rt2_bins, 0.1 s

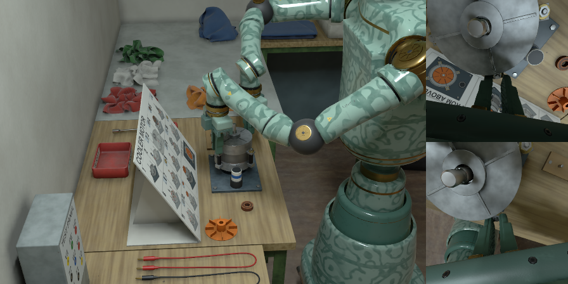R 433 -28 115, -1 1 -100, 54 -84 -1, 9. L 540 73 115, 1 -1 -100, -32 95 -1, 14. Base. Camera 634 1357 946, -5 -84 -53, -100 7 -1

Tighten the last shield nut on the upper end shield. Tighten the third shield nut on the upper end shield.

0 128 128 128 128 128 128 255 128 129 128 128 129 170 223 128 128 128
